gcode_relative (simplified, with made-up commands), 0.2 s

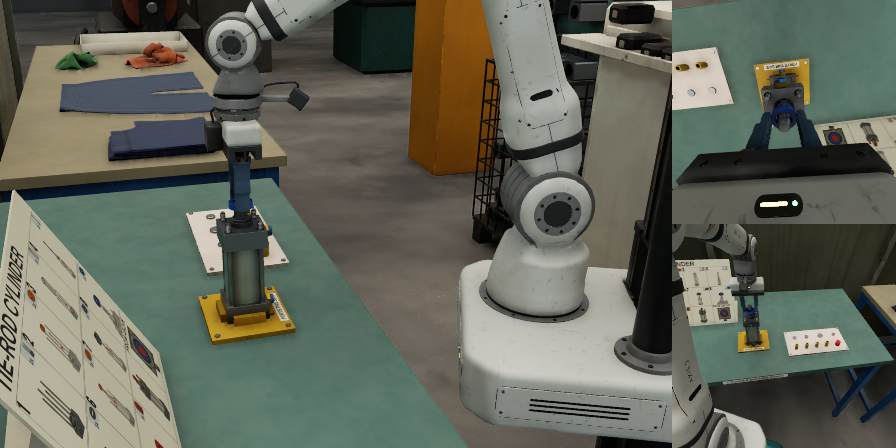R 501 74 195, 1 1 -100, -42 91 1, 34. Base. Camera 229 1040 573, 12 -91 -39, -99 -14 1

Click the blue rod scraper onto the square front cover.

G91 G1 X-0.4 Y0.0 Z-8.9 A0.0 B0.0 C0.0 S24.9
